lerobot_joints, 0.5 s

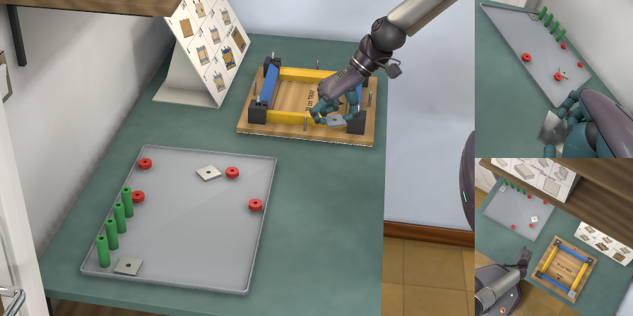R joints 82 40 42 115 26 24 -97, 414 -218 915, 0 1 -100, 91 41 0, 25, tips 16 20 106, 16 74 107, 6 45 63, -10 43 56, -22 42 51. Torso joints 702. Base. Camera 391 1155 1755, 15 -81 -57, -98 -18 0
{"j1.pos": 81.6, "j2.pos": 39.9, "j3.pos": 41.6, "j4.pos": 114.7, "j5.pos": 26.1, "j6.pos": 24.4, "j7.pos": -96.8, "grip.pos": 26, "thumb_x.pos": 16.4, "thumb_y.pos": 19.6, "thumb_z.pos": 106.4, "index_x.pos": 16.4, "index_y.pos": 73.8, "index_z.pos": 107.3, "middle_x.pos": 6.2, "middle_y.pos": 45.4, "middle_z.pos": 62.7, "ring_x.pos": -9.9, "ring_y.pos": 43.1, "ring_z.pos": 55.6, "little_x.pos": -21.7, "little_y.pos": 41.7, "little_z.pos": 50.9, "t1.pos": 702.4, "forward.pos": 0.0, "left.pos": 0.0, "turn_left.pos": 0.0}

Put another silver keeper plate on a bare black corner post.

{"j1.pos": 90.3, "j2.pos": 42.0, "j3.pos": 35.7, "j4.pos": 108.4, "j5.pos": 29.5, "j6.pos": 22.6, "j7.pos": -93.5, "grip.pos": 10, "thumb_x.pos": 16.2, "thumb_y.pos": 27.4, "thumb_z.pos": 104.9, "index_x.pos": 17.4, "index_y.pos": 66.7, "index_z.pos": 105.4, "middle_x.pos": 6.2, "middle_y.pos": 45.5, "middle_z.pos": 62.7, "ring_x.pos": -10.1, "ring_y.pos": 43.4, "ring_z.pos": 55.3, "little_x.pos": -21.3, "little_y.pos": 41.6, "little_z.pos": 50.9, "t1.pos": 702.7, "forward.pos": 0.0, "left.pos": 0.0, "turn_left.pos": 0.0}
